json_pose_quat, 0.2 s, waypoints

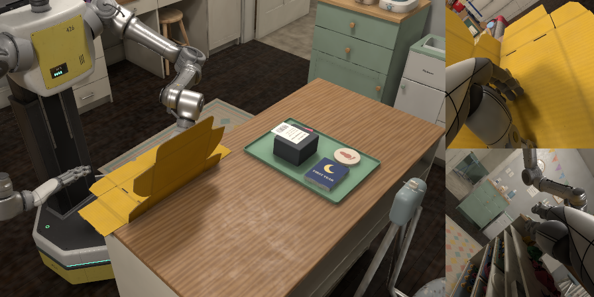R 373 -276 770, 30 55 -78, 5 81 59, 40, tips 30 104 102, 29 155 105, 5 166 110, -20 157 105. L 636 -32 858, 1 -1 -100, -16 99 -1, 74, tips 11 -5 134, 25 -95 135, 7 -95 135, -12 -96 131. Base. Camera 1418 -857 1822, -45 64 -62, 82 57 -1
{"right": {"position": [0.373, -0.276, 0.770], "rotation": [0.138, 0.073, 0.940, 0.302], "gripper": 0.040, "thumb": [0.030, 0.104, 0.102], "index": [0.029, 0.155, 0.105], "middle": [0.005, 0.166, 0.110], "ring": [-0.020, 0.157, 0.105]}, "left": {"position": [0.636, -0.032, 0.858], "rotation": [0.006, -0.078, 0.997, -0.004], "gripper": 0.074, "thumb": [0.011, -0.005, 0.134], "index": [0.025, -0.095, 0.135], "middle": [0.007, -0.095, 0.135], "ring": [-0.012, -0.096, 0.131]}, "base": [0.000, 0.000, 0.000]}

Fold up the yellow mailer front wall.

{"right": {"position": [0.387, -0.243, 0.735], "rotation": [0.127, 0.083, 0.938, 0.312], "middle": [0.005, 0.165, 0.110]}, "left": {"position": [0.636, -0.030, 0.841], "rotation": [0.001, -0.079, 0.997, -0.011], "gripper": 0.071, "thumb": [0.011, -0.008, 0.134], "index": [0.025, -0.096, 0.135], "middle": [0.006, -0.096, 0.135], "ring": [-0.012, -0.097, 0.131]}}
